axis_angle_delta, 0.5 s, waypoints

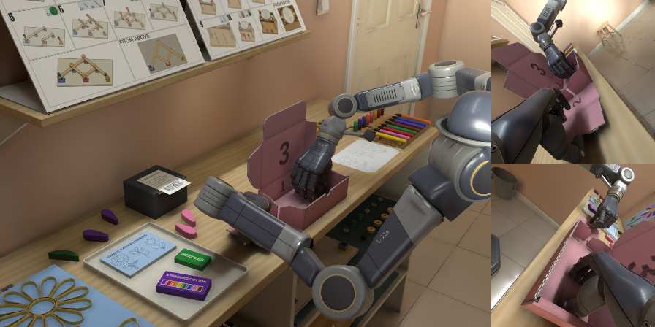R 499 -46 18, 5 0 -100, 3 100 1, 40, tips 14 16 125, 21 73 126, 4 69 125, -12 69 122, -27 72 109. L 506 209 23, 13 -25 -96, -6 96 -26, 33, tips 16 -12 109, 16 -78 108, 6 -44 74, -10 -40 66, -22 -39 59. Base. Camera -114 1087 727, 54 -72 -44, -80 -60 2

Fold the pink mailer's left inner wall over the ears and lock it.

right position: 0.0 -0.4 -1.8; rotation: -0.79 0.28 0.54 0.6; gripper: 2.1; thumb: 0.1 1.5 -0.1; index: 0.0 -0.1 0.1; middle: 0.0 0.0 0.0; little: 0.0 0.0 0.0
left position: 0.0 0.6 -2.0; rotation: -0.82 0.54 -0.21 0.4; gripper: 2.8; thumb: 0.0 -0.5 -0.2; index: 0.0 0.0 0.0; middle: 0.0 0.0 0.0; ring: 0.0 0.0 0.0; little: 0.0 0.0 0.0
base: 0.0 0.0 0.0
